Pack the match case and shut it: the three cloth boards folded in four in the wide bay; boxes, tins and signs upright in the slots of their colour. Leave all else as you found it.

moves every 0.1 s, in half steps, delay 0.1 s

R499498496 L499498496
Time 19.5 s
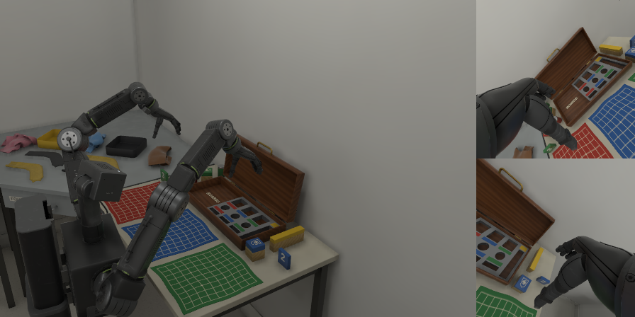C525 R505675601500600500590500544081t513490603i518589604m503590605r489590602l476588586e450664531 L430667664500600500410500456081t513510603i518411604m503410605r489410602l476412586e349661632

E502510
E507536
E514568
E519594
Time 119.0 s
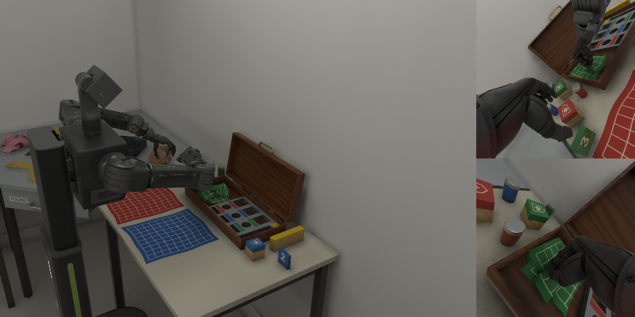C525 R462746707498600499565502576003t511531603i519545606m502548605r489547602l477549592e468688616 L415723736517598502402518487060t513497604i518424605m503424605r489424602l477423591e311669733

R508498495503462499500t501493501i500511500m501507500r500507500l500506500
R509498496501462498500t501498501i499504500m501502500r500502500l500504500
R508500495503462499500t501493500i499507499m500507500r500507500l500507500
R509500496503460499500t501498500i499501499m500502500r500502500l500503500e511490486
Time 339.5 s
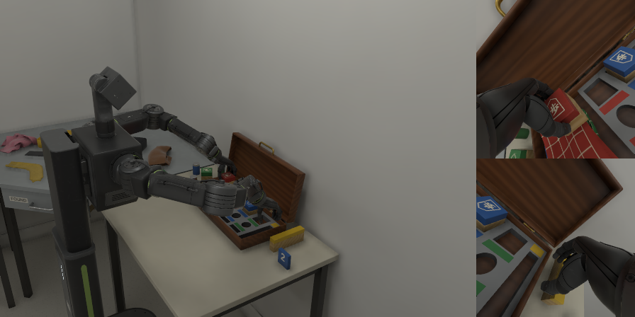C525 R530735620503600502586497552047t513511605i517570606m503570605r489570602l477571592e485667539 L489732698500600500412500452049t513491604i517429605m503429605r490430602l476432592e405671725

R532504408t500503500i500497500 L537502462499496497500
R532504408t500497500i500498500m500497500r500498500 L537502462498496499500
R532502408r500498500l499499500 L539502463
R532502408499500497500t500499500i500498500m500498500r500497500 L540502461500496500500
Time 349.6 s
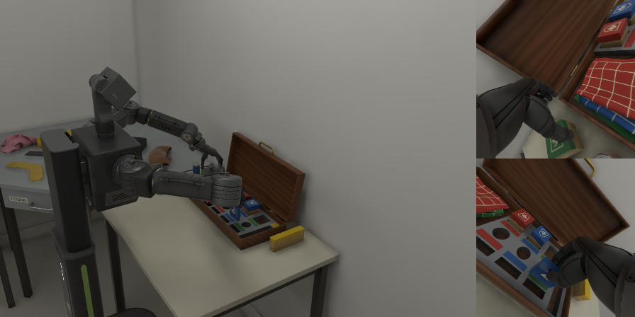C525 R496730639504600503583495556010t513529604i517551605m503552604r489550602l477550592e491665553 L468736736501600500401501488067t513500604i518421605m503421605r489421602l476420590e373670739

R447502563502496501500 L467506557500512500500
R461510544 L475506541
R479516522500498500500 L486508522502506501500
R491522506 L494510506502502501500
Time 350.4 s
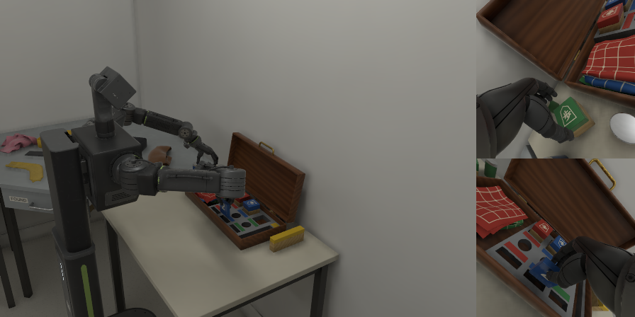C525 R487735651504600503581495558010t513529604i517551605m503552604r489550602l477550592e494668568 L463739747500600500400500495067t513500604i518421605m503421605r489421602l476420590e369672740

hold
hold
hold
hold
hold
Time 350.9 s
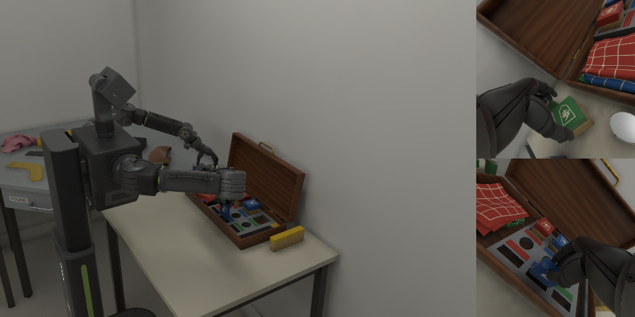C525 R487737651504600503581495558010t513529604i517551605m503552604r489550602l477550592e494670569 L463740747500600500400500495067t513500604i518421605m503421605r489421602l476420590e369673740

R499500497 L501500496
R501500496
hold
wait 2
L498498496
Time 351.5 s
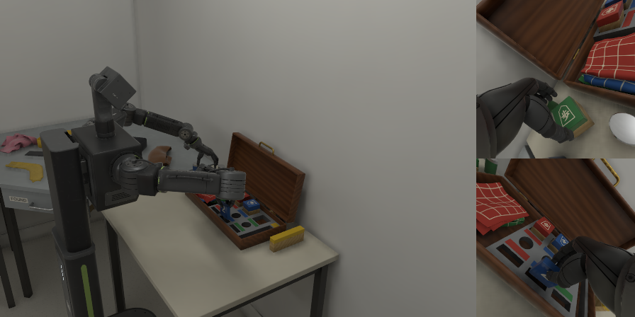C525 R487737650504600503581495558010t513529604i517551605m503552604r489550602l477550592e494670568 L463741746500600500400500495067t513500604i518421605m503421605r489421602l476420590e369673740

hold
Lt500501500i500499500m500499500r500499500
R499502497 L499504497
R499506497 L499510497l500499500
R499508497 L499516497
R499510497 L497520498
R498510499e501500506 L497520498
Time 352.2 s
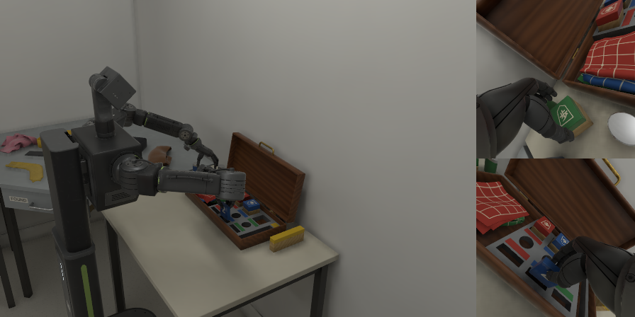C525 R487738650504600503581495558010t513529604i517551605m503552604r489550602l477550592e494670568 L463742746500600500400500495069t513501604i518420605m503420605r489420602l477420590e369673739

R498512499 L498518499e508504498
R498512499 L499516497e511502498
R500512500 L499514497t500499500l500499500
R498514499 L498516496
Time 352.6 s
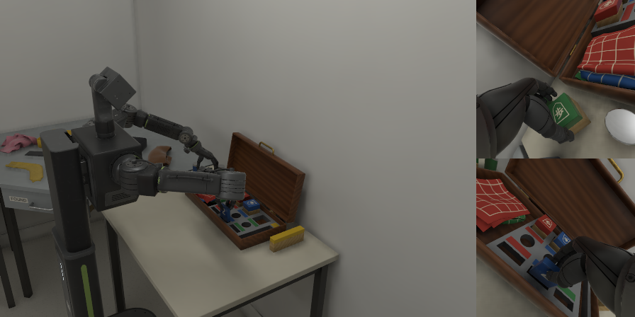C525 R487740650504600503581495558010t513529604i517551605m503552604r489550602l477550592e494671569 L463746746500600500400500495069t513501604i518420605m503420605r489420602l477420590e370674739

R499518497 L498516499t500498500i500501500r500501500l500501500
R499518497 L498514499t500499500m500501500l500501500
R499516497 L498512499t500497500i500503500m500503500r500503500
R499514497 Lt500495500m500502500r500503500l500501501
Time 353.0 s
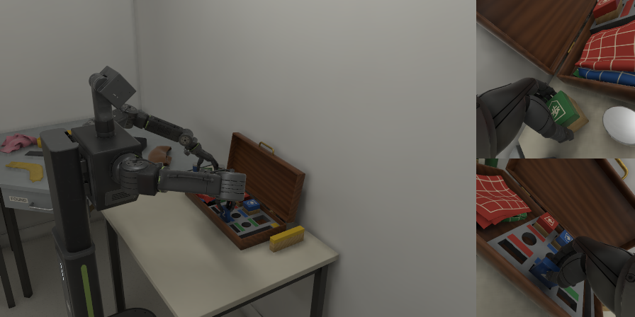C525 R487743650504600503581495558010t513529604i517551605m503552604r489550602l477550592e494673570 L463749746500600500400500495067t513500604i518421605m503421605r489420602l477421590e371676739

R498510499 L499504497t500490500i500505500m500503500r500505500l500504502
R498508499 Lt500497500m500504500
R498506499 Lt500494500i500504500m500503500
Lt500502500i500501500m500502500
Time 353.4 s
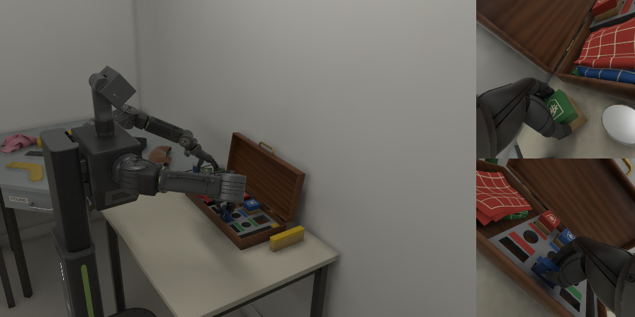C525 R487745650504600503581495558010t513529604i517551605m503552604r489550602l477550592e494674570 L463750746500600500400500495056t513493604i518426605m503424605r489425602l477423591e371676739

hold
hold
Lt500498500i500501500r500502500l500501500
Lt500491500i500504500m500502500
Lt500497500i500503500m500504500r500504500l500503500
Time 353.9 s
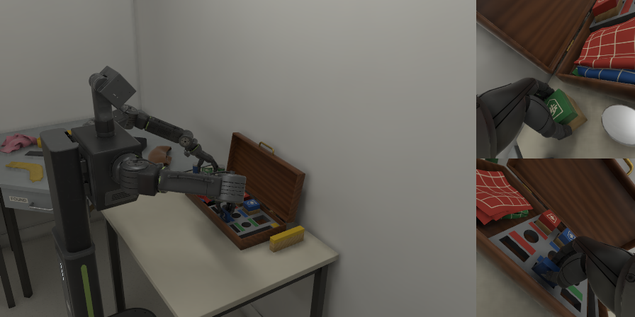C525 R487746650504600503581495558010t513529604i517551605m503552604r489550602l477550592e493674570 L463750746500600500400500495055t513493604i518427605m503426605r489427602l477426592e371676739

Lt500495500i500504500m500502500r500505500l500505500
Lt500489499i499507500m500503500r500505500
Lt501481498i499510500m500503500r500502500
Lm500504500
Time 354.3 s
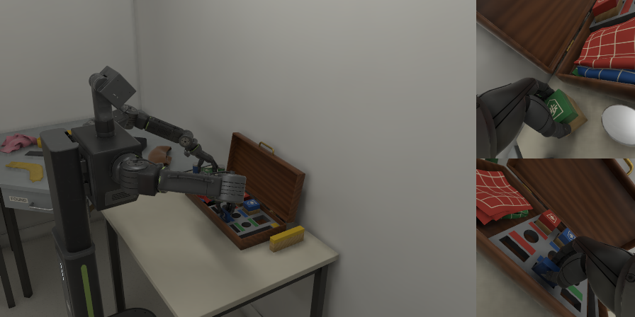C525 R487746650504600503581495558010t513529604i517551605m503552604r489550602l477550592e493674570 L463750746500600500400500495051t513492604i518429605m503428605r489429602l477431592e371676739

Lt501480497i500511499m501506499l500502500
Lt500481497
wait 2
Rt500507497i500495498r501499500
Rt499500500i500499500m500499500r500499500
Rt500499500i500501500m500501500r500501500l500501500 L498494499
Rt500499500i500502500m500502500r500502500l500502500 L497488498
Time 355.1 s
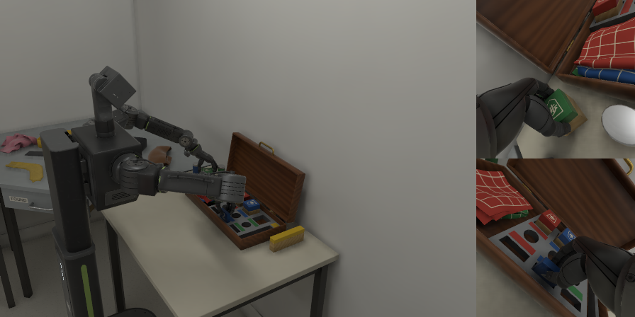C525 R487746650504600503581495558011t513528604i517551605m503552604r489551602l477550592e493674570 L463750746500600500400500495049t513490605i518429605m504429605r489429602l477433592e371676739

Ri500501500r500501500 L499482497
Rt500499500i500501500m500502500r500502500l500502500 L499478497
Rt500496500i500504500m500504500r500504500l500504500 L499476497
Rm500503500l500504500 L498476499
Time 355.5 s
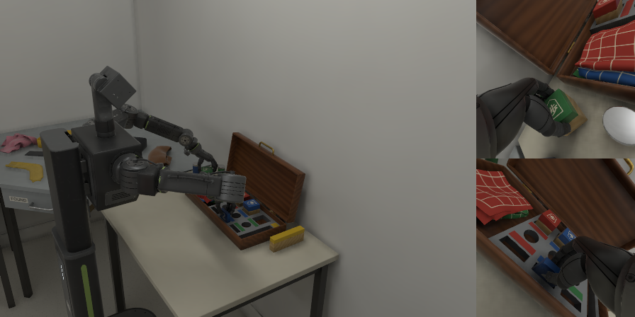C525 R487746650504600503581495558014t513527604i517553605m503554604r489552602l477552592e493674570 L463748746500600500400500495049t513490605i518429605m504429605r489429602l477433592e371675739

R501496498t500496500r500505500l500506500 L497472498
R501488498t500497500i500502500m500501500l500506500 L498468496500498500500
R501480498m500502500 L497462493
R498476499t500498501m500502501r500501500 L497458493500496500500
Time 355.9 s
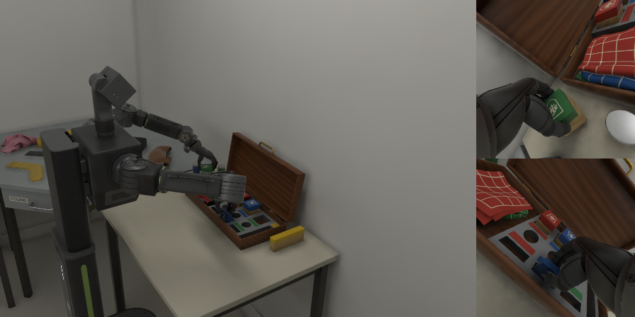C525 R487745650504600503581495558022t512522604i517557605m503557604r489558602l477559592e494673570 L463743746500600500400500495049t513490605i518429605m504429605r489429602l477433592e369673739

R498474499 L497456493
R497474498i500501500 L497456493
R498474499 L497456493500496500500
R498474499 L497458493e496480502
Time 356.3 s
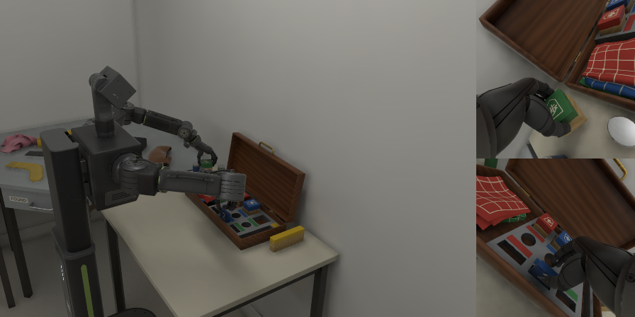C525 R487741650504600503581495558025t512520605i517558605m503559605r489558602l477560592e494672569 L463737746500600500400500493049t513490605i518429605m504429605r489429602l477433592e368671740

R508478491500492500500t500498500i500502500m500501500r500502500l500502500 L500464486500494500500e500482500
R520482477500480500500 L503476471500492500500e506484499
R533486464500468500500t500497500i500503500m500503500r500503500l500503500 L507484457500490500500e508486498
R540486457500460500500e484474422 L509492446500490500500
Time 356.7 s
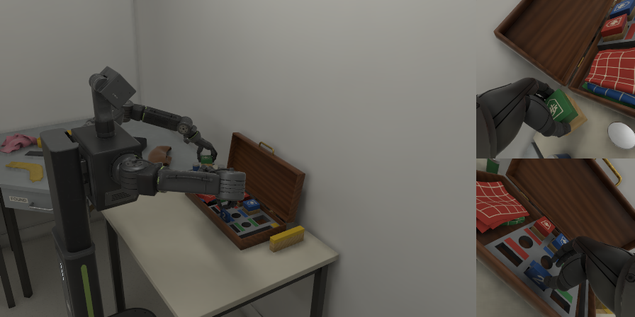C525 R489737649504600503577495563028t512519605i517560605m503560605r489560602l477562592e493669563 L463731743500600500401500489049t513490605i518429605m504429605r489429602l477433592e367667740

R544488455500458500500t500497500i500503500m500503500r500503500l500503500 L510494444500488500500
R544488455499456502500 L510496444500488500500
R543488456499456502500t501497500i500503500m500503500r500503500l500503500 L509496446500488500500t499481497i500511499m499505499r501503500
R543486456500458500500 L508496443500488500500
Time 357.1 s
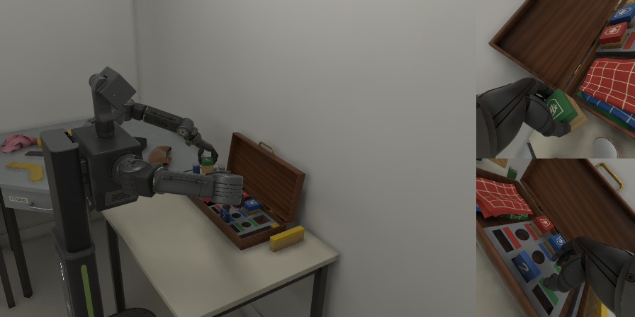C525 R496736642503600503560496580034t512516605i517563605m503563605r489563602l477565592e490665550 L464731734500600500402500482049t513490605i518429605m504429605r489429602l477433592e370666740

R543486456500458500500t500497500i500503500m500503500r500503500l500503500e478486450 L508494443500488500500
R543486456500458500500e479492455 L508494443500488500500
R543486456500456500500t500497500i500503500m500503500r500503500l500503500e483498465 L509496446500488500500
R545486458500456500500e485504468 L509496446500488500500
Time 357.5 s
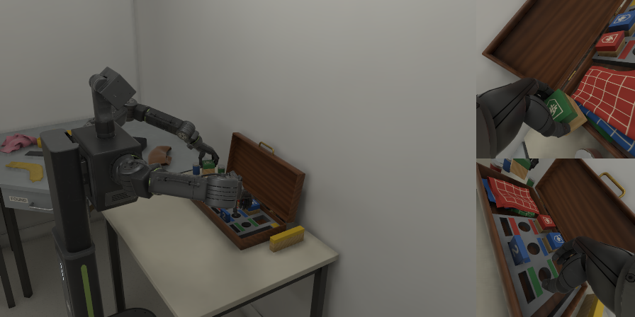C525 R504734635501600503539497592040t512513605i517566605m503566605r489566602l477568592e486663542 L466730725500600500403500476049t512490605i518429605m503428605r490428602l477433592e373667739

R537488465500464500500t500498500 L507496457
L503498471498494499500
R508494491
R499496497500496500500
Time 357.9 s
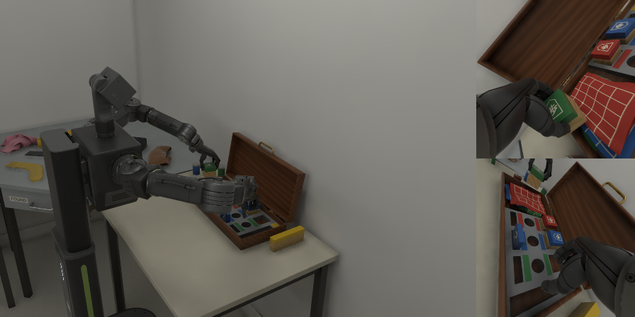C525 R509732630500600503522497597044t513511605i517568605m503568605r489568602l477570592e484663539 L468730719500600500404500471049t512490605i518429605m503428605r490428602l477433592e376667738

L498498499t501481497
hold
hold
B500499500
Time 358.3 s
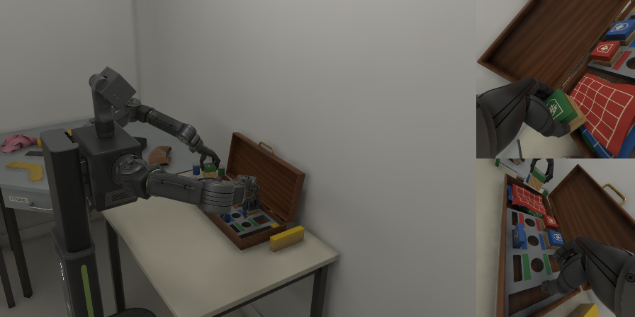C525 R509732629500600503520497598044t512511605i517568605m503568605r489568602l477570592e484663538 L468730718500600500404500470049t512490605i518429605m503428605r490428602l477433592e376667738

B502491500
B505477500
B509462500
B511453500
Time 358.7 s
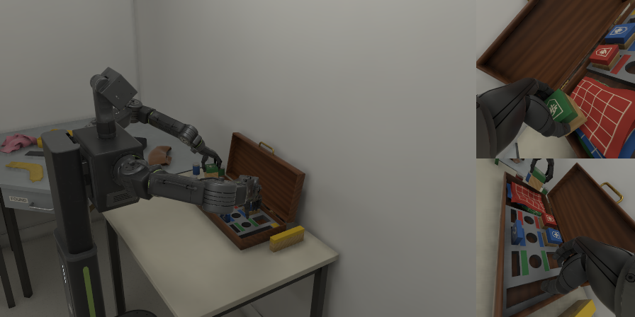C525 R513732626501600502520497598044t512511605i517568605m503568605r489568602l477570592e487663535 L471730715501600499404500470049t513490605i518429605m503428605r490428602l477433592e380667735

B511452501
B509459501
B506472500
B503488500
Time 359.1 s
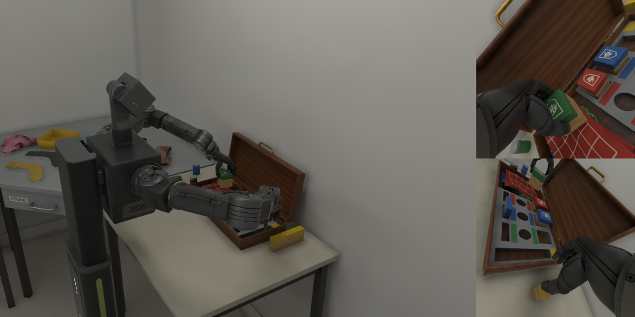C525 R529733610500600504520497598044t512511605i517568605m503568605r489568602l477570592e502663522 L487730699500600500405500470049t513490605i518429605m503428605r490428602l477433592e394667721

hold
hold
hold
hold
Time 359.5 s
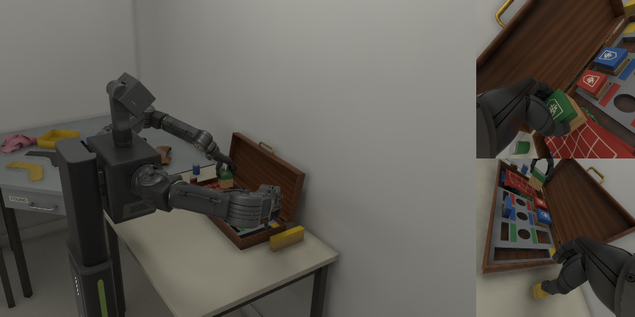C525 R529732611501600503520497598044t512511605i517568605m503568605r489568602l477570592e504663520 L487730700500600499405500470049t513490605i518429605m503428605r490428602l477433592e395667719

hold
hold
hold
hold
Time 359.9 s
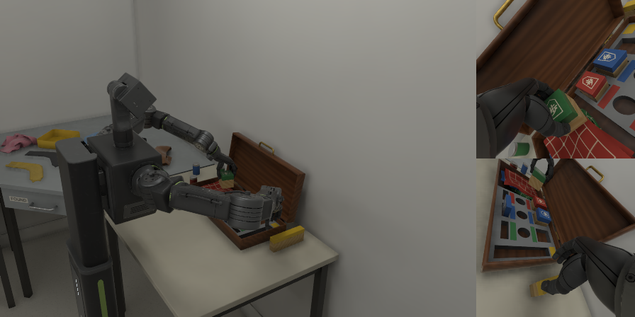C525 R529732610500600503520497598044t512511605i517568605m503568605r489568602l477570592e504663519 L488730699500600500405500470049t513490605i518429605m503428605r490428602l477433592e396667719

R506502502500490500500 L517498475500496500500t502481497r499502500
R517504504498478499500r500501500 L536498449500494500500
R524508507498470499500 L551498430500490500500
R526508508498466499500t500499500m500501500l500501500 L555498424500490500500
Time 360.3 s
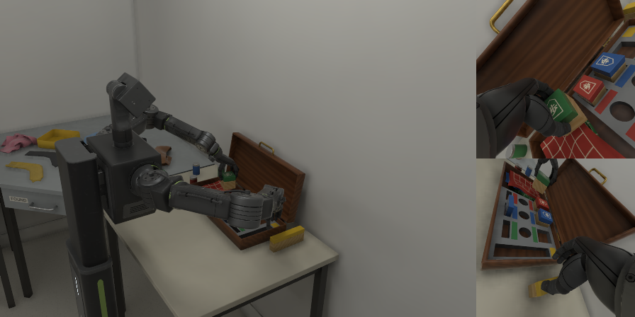C525 R531733611500600502513498599044t512511605i517568605m503568605r489568602l477570592e505664520 L491730695500600500405500468049t514490605i518429605m503428605r489429602l477433592e399667718

R526506508500466500500 L555496424501490498500e585502465
R525506509500466500500i500501500 L555496421501490498500e586500461
R525506509500466500500 L553496423501490498500e587502455
R525508509498466499500r500501500 L555496421500490500500t499482497m501505500e585504451
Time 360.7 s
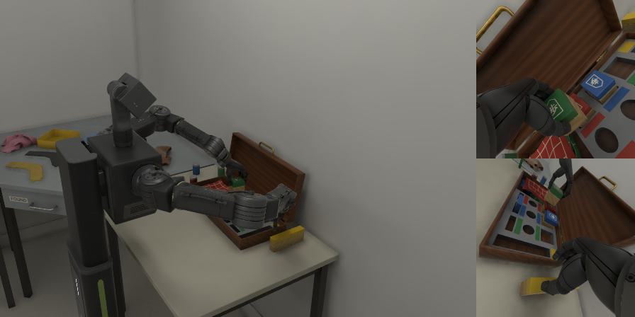C525 R536734612500600502494498600045t512510605i517568605m503568605r489569602l477571592e507667525 L500730683500600500407500463049t514490605i518429605m503428605r489429602l477433592e413668713

R525508509498466499500 L555496424500488500500e580506447
R525506509499466497500t500499500 L555496424501488498500e578506444
R525506509501466498500 L553496423501488498500e577506438
R523506508500466500500m500501500l500501500 L553496423499490497500
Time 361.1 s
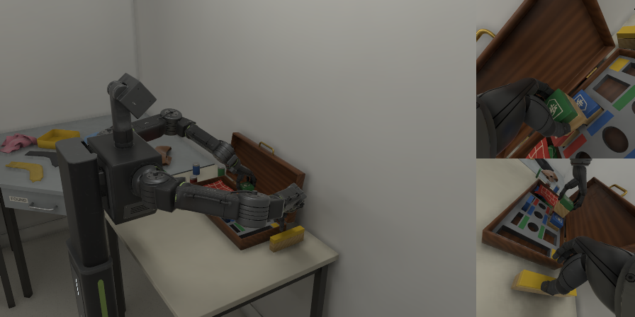C525 R540736614500600501475499597046t512510605i517568605m503569605r489569602l477571592e510670531 L510730670500600500410500457049t513490604i518429605m503428605r489428602l477433592e426669705

R523506508498466499500 L553496423499490497500
R523506508498466499500i500501501 L555498424501490498500
R524506511498466499500i500501500 L555498424501490498500
R522508510498468499500e511512567 L550498428500490500500e560508417
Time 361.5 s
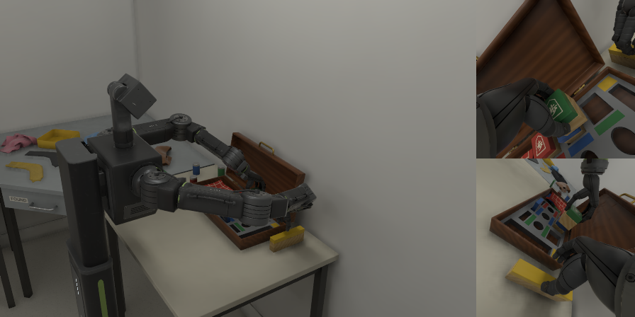C525 R545737615500600501456499590047t512510605i517569606m503569605r489569602l477572592e512673539 L519729657500600500413500451049t513490604i518429605m503428605r489428602l477433592e438670694

R516506508498476499500 L534506448
R507508504 L516516472
R499508502 L504526491
R497508501 L498528499
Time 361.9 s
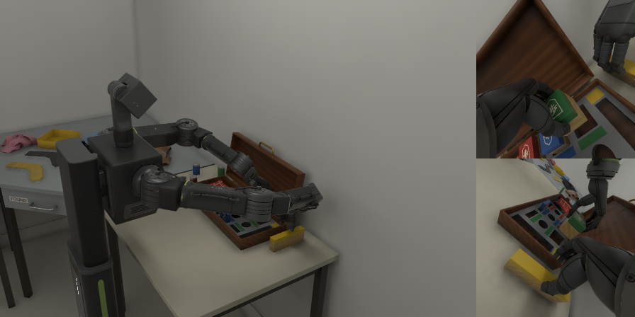C525 R548739616499600500445500584047t512510605i517569605m503569605r489569602l477572592e513674547 L525731649500600500415500448049t513490604i518429605m503428605r489428602l477433592e445672683

R497508501 L497530501
R497508501 L497528501
R497508501 L497530501
R496508499 L497528501
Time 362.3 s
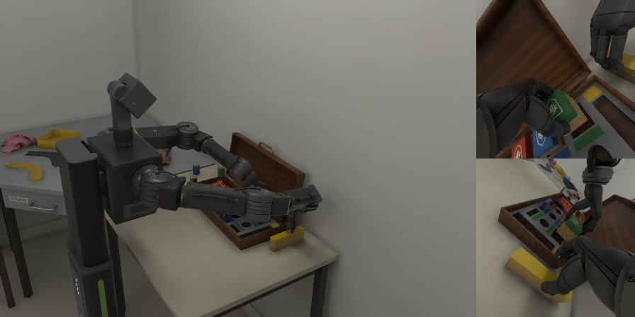C525 R548740616500600500445500583047t512510605i517569605m503569605r489569602l477572592e513675548 L526736649500600500415500448049t513490604i518429605m503428605r489428602l477433592e446675682

L497520501
hold
hold
R497498501
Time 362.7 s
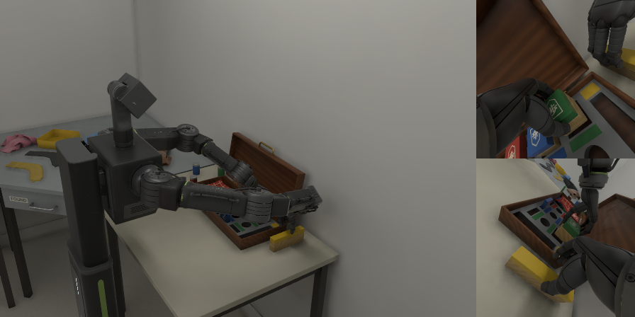C525 R548742616500600500445500583047t512510605i517569605m503569605r489569602l477572592e513676548 L526740649500600500414500448049t513490604i518429605m503428605r489428602l477433592e446677682

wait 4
R494498501 L496496502
L495496504
R494496501
Lm499505499r501503500
hold
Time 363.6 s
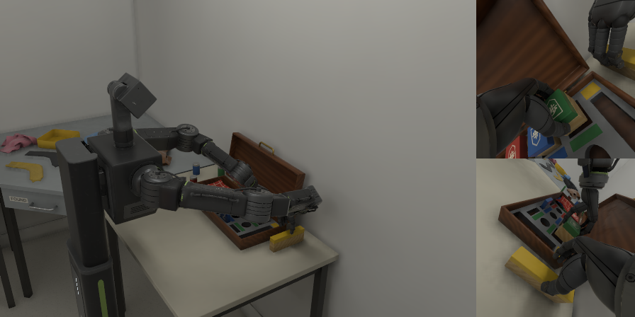C525 R548741616500600500445500583047t512510605i517569605m503569605r489569602l477572592e513676548 L525740649500600500415500448049t513490604i518429605m503428605r489428602l477433592e445677682

hold
R497502501 L498500499
R498506499 L497502498
R497510498 L497504498
R497512498 L497504498
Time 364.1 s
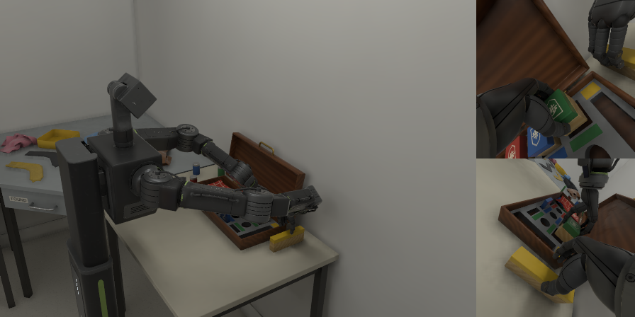C525 R548742616500600500445500583047t512510605i517569605m503569605r489569602l477572592e513676548 L526740649500600500415500448049t513490604i518429605m502429605r489429602l477433592e446677682

R497512498 L498504499
R498510499 L498504499
R498512499 L498506499
R498512499t500501500i500499500m500499500l500499500 L497508498
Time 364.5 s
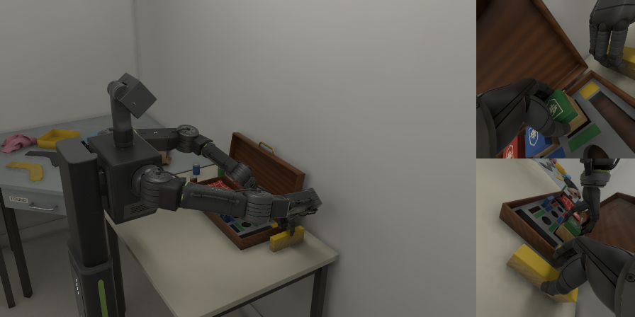C525 R548744616500600500445500583047t512510605i517569605m503569605r489569602l477572592e513677548 L526741649500600500415500448049t513490604i518429605m502429605r489429602l477433592e446678681

R496512499 L497510498
R496512499t500500499r500499500 L497510501
R497510501t500505499i500497500m500498499l500499500 L497512501
R497510501t500502500i500498500m500498500r500498500 L497514501
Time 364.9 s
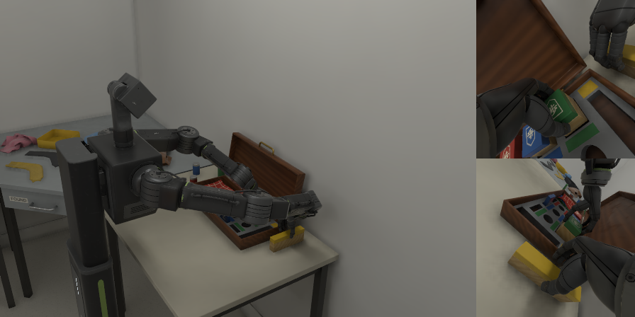C525 R548746616500600500445500583046t512510605i517569605m503569605r489569602l477571592e513679549 L526743649500600500415500448049t513490604i518429605m502429605r489429602l477433592e446679681

R497508501t500505500i500497500l500498500 L497516501e502504494
R496506499t500501500m500498500r500498500l500500499 L497516501
Rt500503500m500499500r500497500l499496500 L497514501
R497500501t501508499i500496500m500497500r500494500l499494500 L496510499
